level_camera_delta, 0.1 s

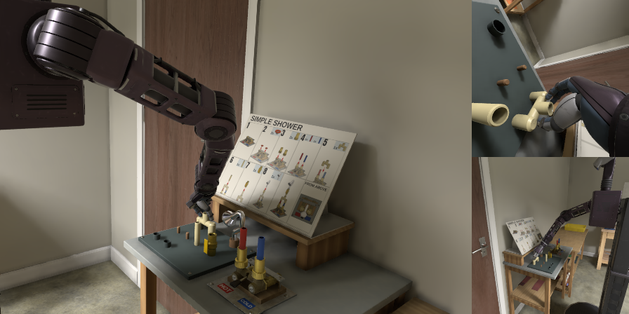R -67 456 1130, 37 88 29, -63 0 78, 36, tips 13 15 105, 20 64 106, 5 64 105, -8 34 55, -18 33 50. Base. Camera 513, 1 23 97, 100 -6 0

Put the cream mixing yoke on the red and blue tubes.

R500500500500500500484t500514500i500487500m500488500r500500499l501500499 B500500500
